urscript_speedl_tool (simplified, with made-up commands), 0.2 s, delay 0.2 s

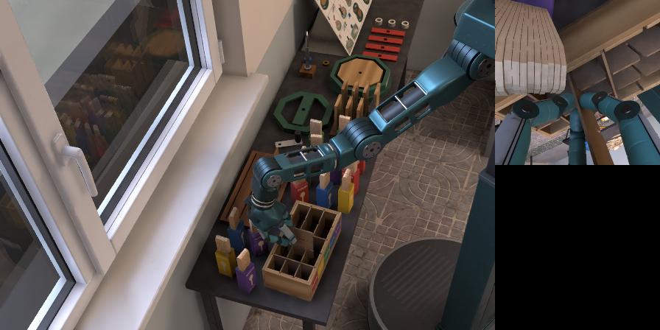R -15 1412 1023, 44 89 -10, 89 -42 17, 8, tips 0 -12 153, 11 6 153, -11 7 153. Base. Camera 1527, -7 73 68, 100 9 0

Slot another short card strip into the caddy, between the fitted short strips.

speedl(in_tool([0.000, 0.000, 0.000, 0.00, 0.00, 0.00]), a=5)
rq_move(255)
set_thumb([0.000, -0.009, -0.002])
set_index([-0.012, -0.006, -0.006])
set_middle([0.005, -0.003, -0.004])
set_base([0.000, 0.000, 0.00])
